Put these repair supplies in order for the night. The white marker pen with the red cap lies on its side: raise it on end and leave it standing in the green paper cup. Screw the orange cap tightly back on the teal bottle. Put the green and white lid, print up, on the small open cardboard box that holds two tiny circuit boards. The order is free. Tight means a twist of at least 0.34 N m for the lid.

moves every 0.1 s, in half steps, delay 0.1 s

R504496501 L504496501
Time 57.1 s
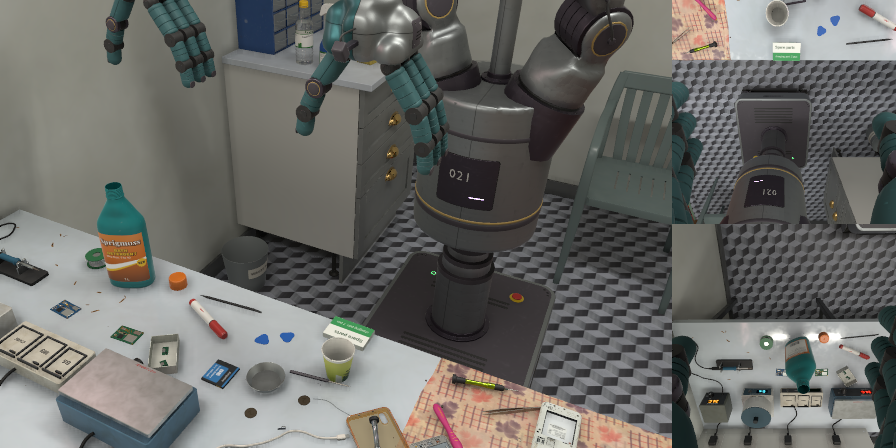C534 R404613574500600500590500456201t500381732i537616735m500616735r463616735e492492635 L516613482500600500411500545202t500620732i537383734m500383734r463383734e601490546

Ri500504499r500504499
Ri500517493r500517493
Ri500527487r500527487
Ri500537478r500537478
Ri500526483r500526483
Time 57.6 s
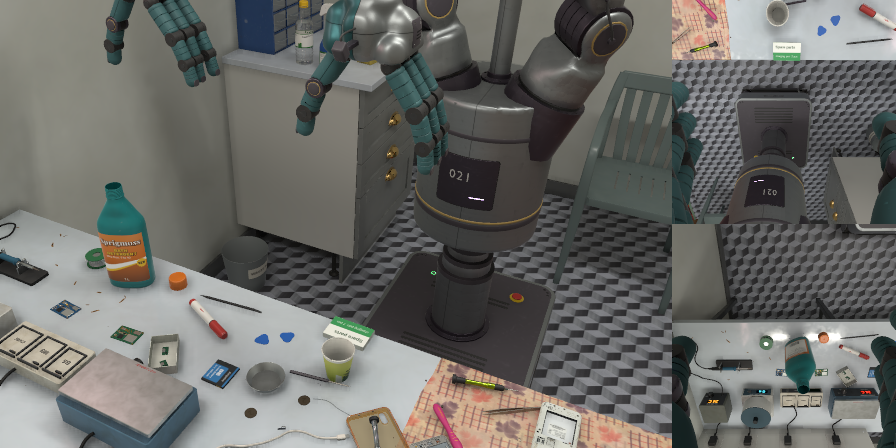C534 R404613574501600500590499456201t500381732i537638725m500616735r463638725e492492635 L516612482500600500411500545202t500620732i537383734m500383734r463383734e601490546

Ri500519485r500519485
Ri500510492r500510492
hold
Rt500501500
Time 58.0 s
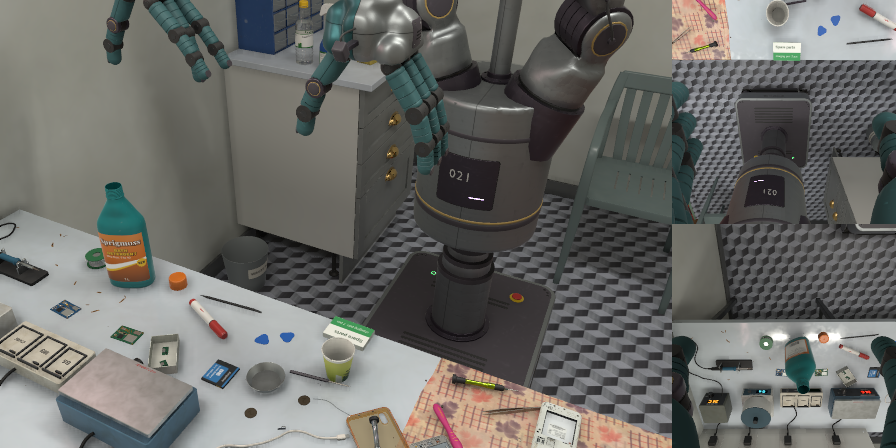C534 R404613574501600500590499456201t500380732i537664707m500616735r463664707e492492635 L516612482500600500411500545202t500620732i537383734m500383734r463383734e601490546

R507498498500498500500t500506500m500494500 L511498498
R513504492500496500500t500512500m500489500 L522498491
R526514479499490502500t500511500m500489500 L545496479
R541522467499486502500t500509499m500489499 L570496469
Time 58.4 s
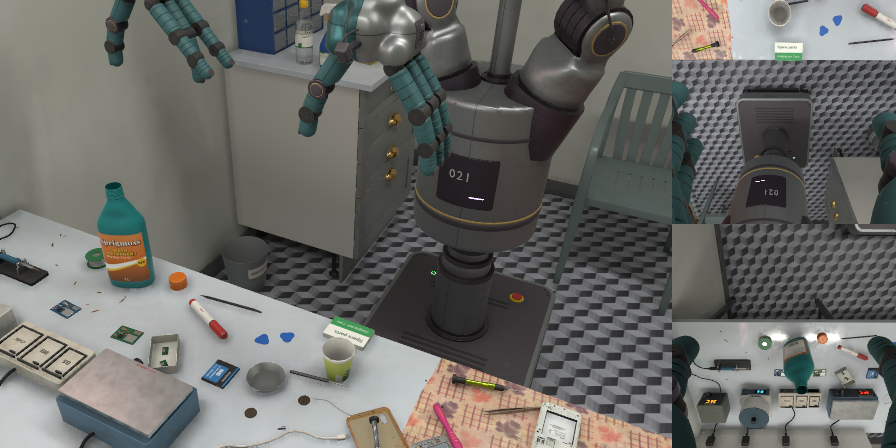C534 R405615573501600500591499458189t500389732i537664707m500607735r463664707e493492634 L519613481501600500411500545202t500620732i537383734m500383734r463383734e604489545

R552528458500482500500t500507499m500489499 L590496459
R556532453500480500500t500506500m500489500 L600496453
R556538451500478500500t500507500m500488500 L603496450
R556538453500478500500t500507500m500487500 L603496452
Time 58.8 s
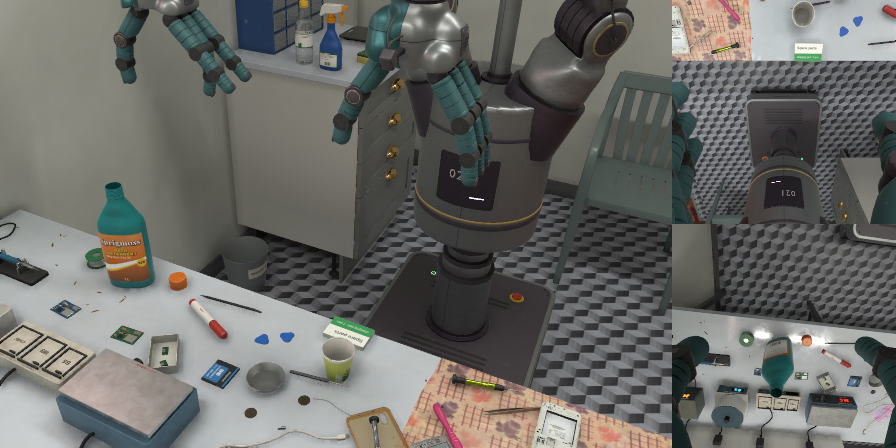C534 R414621565500600500595500469169t500397732i537664707m500595734r463664707e493491633 L534613473500600500411500545202t500620732i537383735m500383734r463383734e613487544

R556536451498478499500t500508500m500488500 L601496452
R558536454498478499500t500508500m500488500 L603496452
R558536452498478499500t500509500m500488500 L604496453
R558536452498478499500t500509500m500488500 L603496450
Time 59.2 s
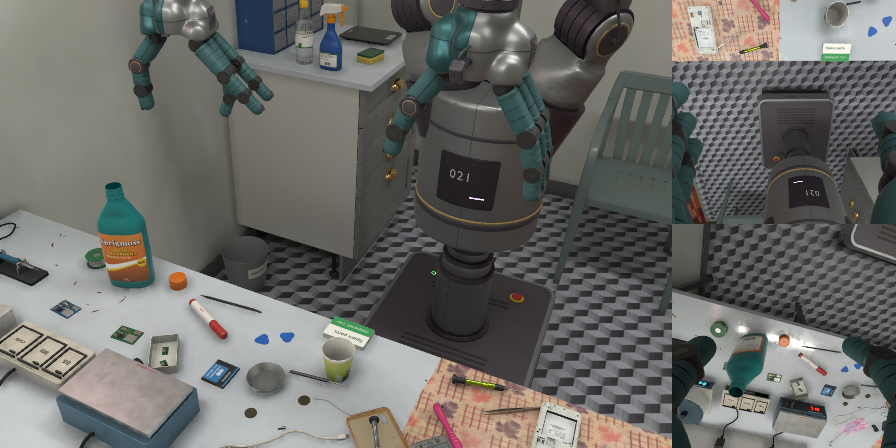C534 R426630555500600501599500486145t500406732i537664707m500580734r463664707e492492629 L556613462499600501411499545202t500620732i537383735m500383735r463383734e625485541

R558536452498478499500t500510500m500488500 L598496453
R556538451498478499500t500510500m500488500 L592498457
R556538451498478499500t500510500m500488500 L572498467
R558538452498478499500t500510500m500488500 L549498479
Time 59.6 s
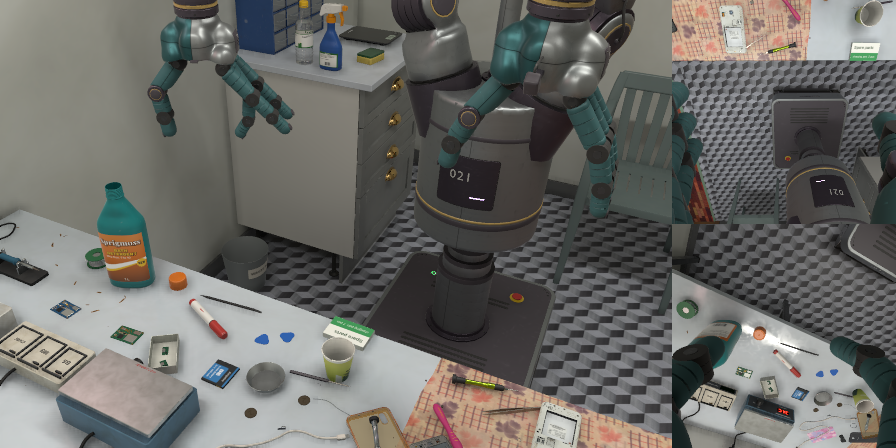C534 R437639544500600501600500502120t500416732i537664707m500565734r463664707e490494624 L576613452499600501411499545202t500620732i537383734m500383734r463383734e635485539

R556536453498478499500t500511500m500488500 L527496490
R556536453498480499500t500510500m500488500 L511496498
R554536453498480499500t500510500m500488500
R556536451496478499500t500511500m500488500
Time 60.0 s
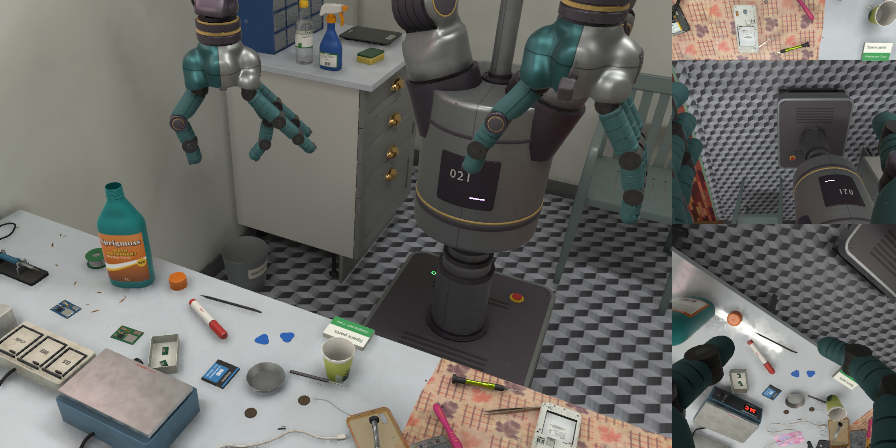C534 R449648534500600501598500519093t500428732i537664707m500550735r463664707e488496617 L583612449499600501411499545202t500620732i537383734m500383734r463383734e637485538

R558538452498478499500t500511500m500488500
R558538452498478499500t500512500m500490500
R556536451498478499500t500512500m500495500
R556536451498478499500t500512500m500497500
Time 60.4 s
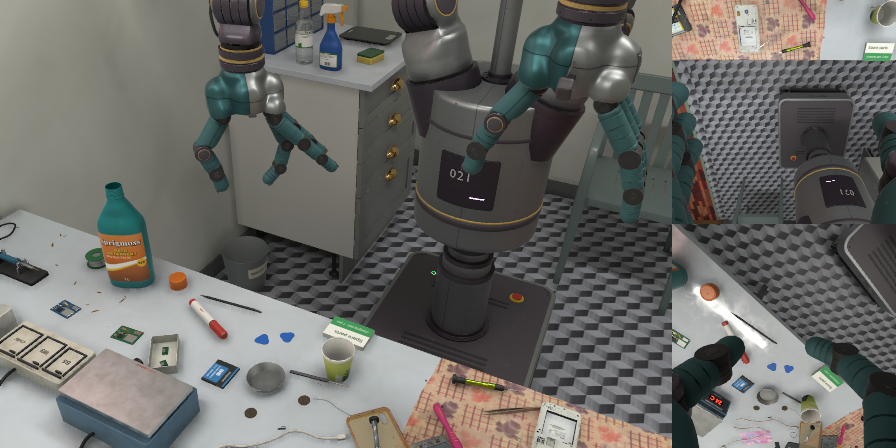C534 R462658522500600501593499537064t500442732i537664707m500535734r463664707e484502605 L583613449500600500411500545202t500620732i537383734m500383734r463383734e637485538

R556536453497478501500t500513499
R556538451497478501500t500513499
R556538453496478499500t500513500
R556536451496478499500t500502500i500499501m500494499r500499501
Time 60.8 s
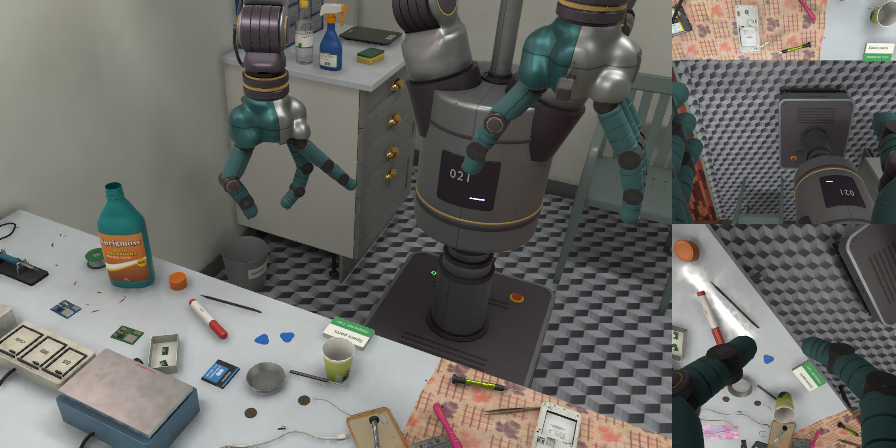C534 R473665513500600501587500550049t500455732i537664707m500533734r463664707e483506597 L583612449500600500411500545202t500620732i537383734m500383734r463383734e637485538

R556536453498478499500t500509497i500496504m500482494r500496504
R556536451497478501500t500504500i500500499m500501500r500500499
R556538453497480501500t500509498i500499501m500494498r500499501
R556538453498480499500t500500501i500503497m500510503r500503497
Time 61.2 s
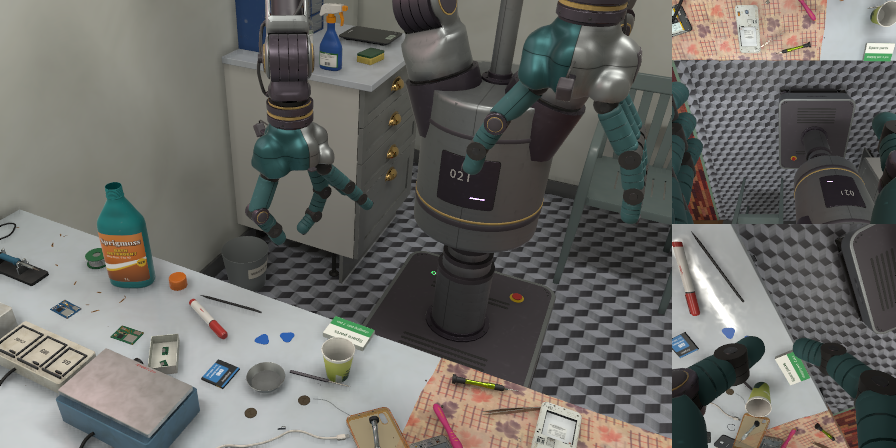C534 R484674502500600501577499564030t500464730i537661709m500522731r463661709e483512585 L583612449500600500411500545202t500620732i537383734m500383734r463383734e637485539

R556538451498478499500t500499501
R556538453496478501500
R556536453496478501500i500504496r500504496
R556536453496478501500
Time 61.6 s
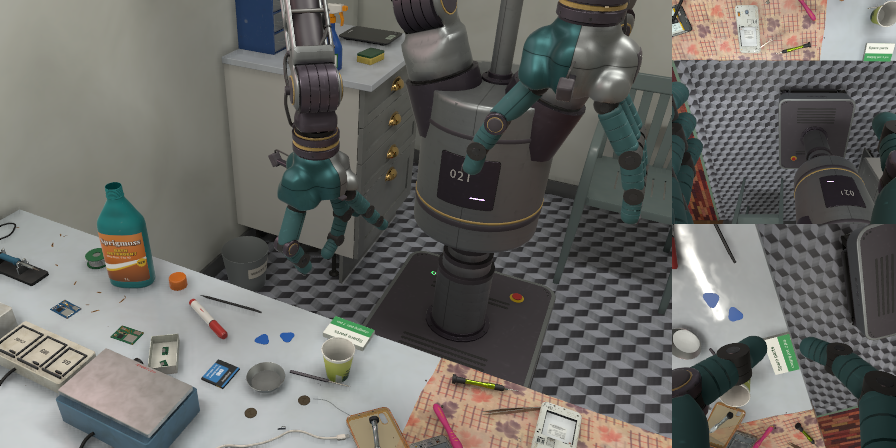C534 R496683491500600501566499575038t500465731i537660710m500531734r463660710e484520572 L583613449500600500411500545202t500620732i537383734m500383734r463383734e637485539

R554538453498478499500
R551540454498480499500
R547542461496482499500
R537546470496486501500
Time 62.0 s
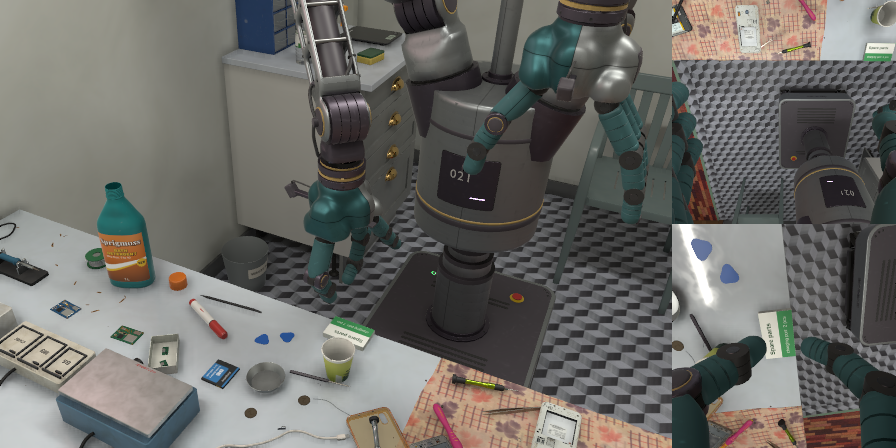C534 R507692481500600502553498585039t500465732i537661710m500532734r463661710e487529560 L583613449500600500411500545202t500620732i537383734m500383734r463383734e637485539

R520552484496492501500
R510554495496496501500
R502544501
R499528502
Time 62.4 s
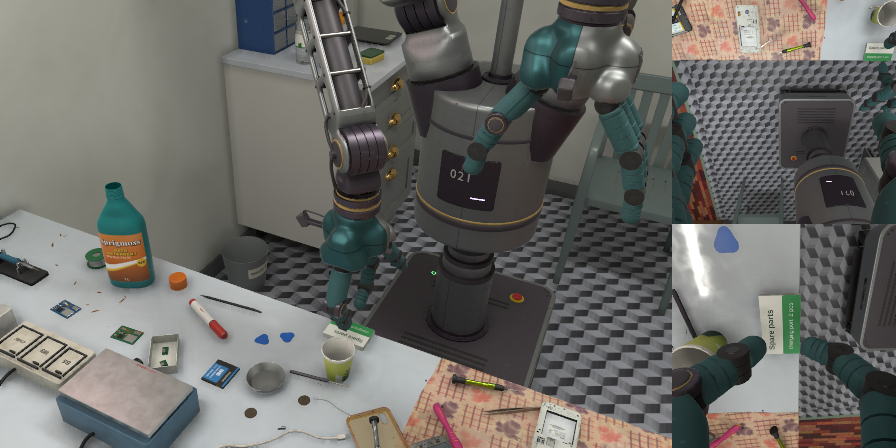C534 R513704476500600501546499589039t500465732i537661710m500532734r463661710e490538552 L583613449500600500411500545202t500620732i537383734m500383734r463383734e637485539

R497512503
R499502504
hold
hold
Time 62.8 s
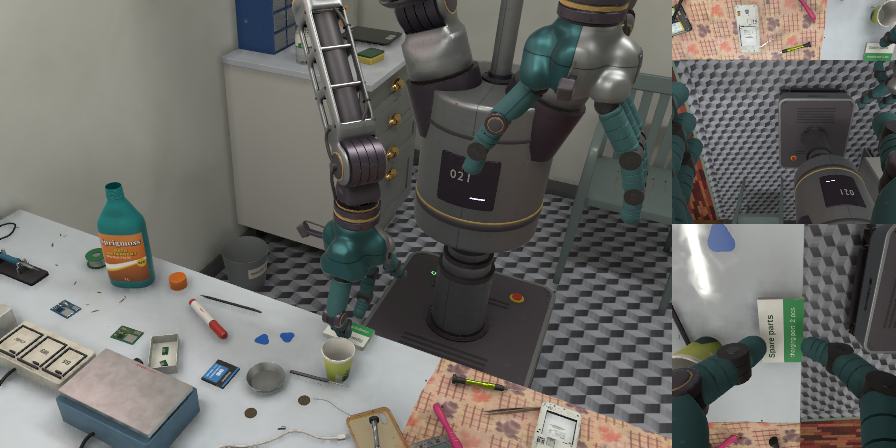C534 R513708476500600500546500589039t500465732i537661710m500532734r463661710e490540550 L583613449500600500411500545202t500620732i537383734m500383734r463383734e637485539

hold
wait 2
R499494502 L501494504
hold
R501494504
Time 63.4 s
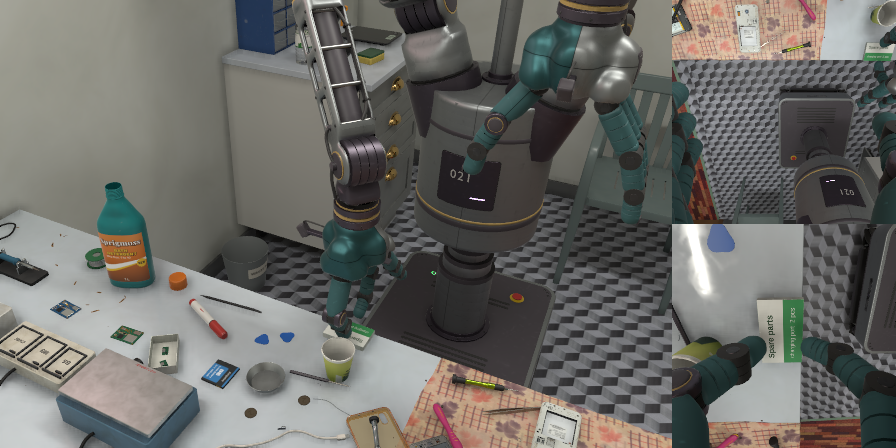C534 R513708476500600500546500589039t500465732i537661710m500532734r463661710e490539550 L583612449500600501411500545202t500620732i537383734m500383734r463383734e637485539

hold
hold
R500498500
R497502501
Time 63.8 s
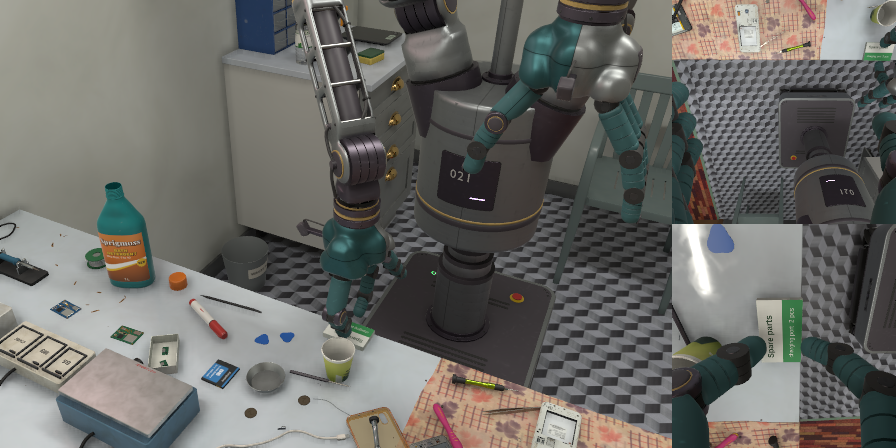C534 R513708477500600499546500589039t500465732i537661710m500532734r463661710e490539550 L583612449500600500411500545202t500620732i537383734m500383734r463383734e637485539

R497504503500498500500
R496506505
R499506504500498500500
R499506504
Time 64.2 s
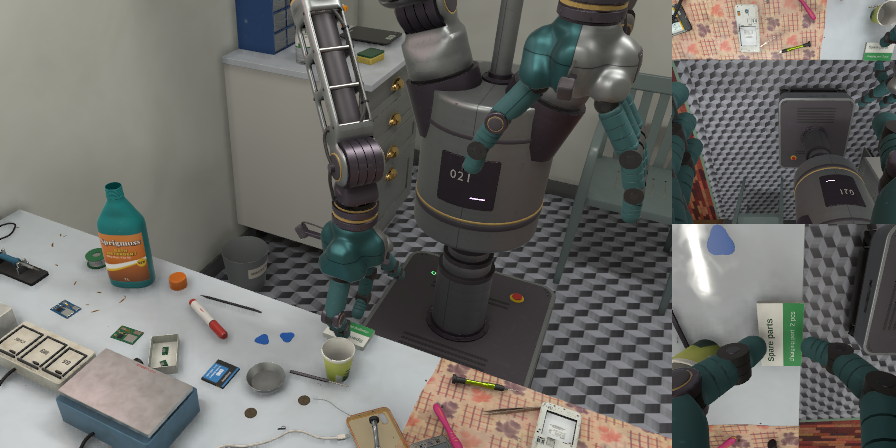C534 R512710477500600500545500589039t500465732i537661710m500532734r463661710e489540550 L583612449500600500411500545202t500620732i537383734m500383734r463383734e637485539

R499506502
R499508502
R501508503
R501506503500500500500
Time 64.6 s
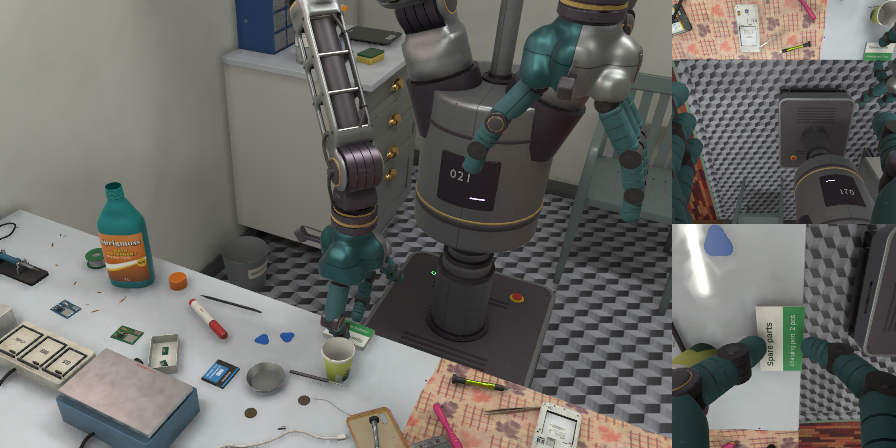C534 R512712477500600500545500589039t500465732i537661710m500532734r463661710e489542549 L583612449500600500411500545202t500620732i537383734m500383734r463383734e637485539

R501496503
hold
hold
hold
hold
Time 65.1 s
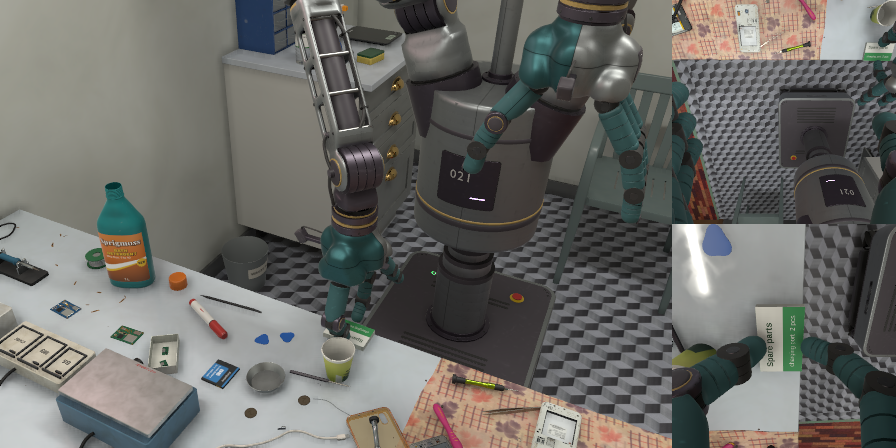C534 R512712477500600500545500589039t500465732i537661710m500532734r463661710e489542549 L583612449500600501411500545202t500620732i537383734m500383734r463383734e637485539

hold
Ri500504497r500504497
Rt500506500m500494500
Rt500511500m500489500
Rt500502499i500499500m500497499r500499500
Rt500506498i500493506m500491497r500493506
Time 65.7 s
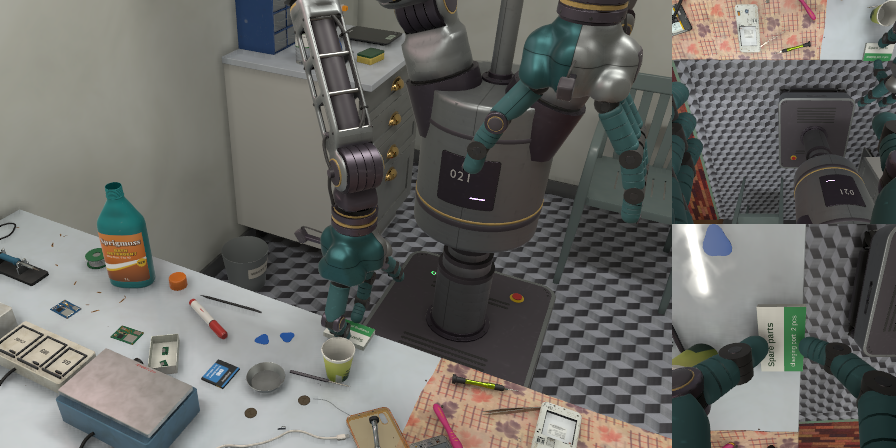C534 R512712477500600500545500589028t500471732i537664707m500527735r463664707e489542549 L583612449500600500411500545202t500620732i537383734m500383734r463383734e637485539

R500500500t500509497i500490508m500486495r500490508
Ri500490508r500490508
Ri500490508r500490508
Ri500490507r500490507
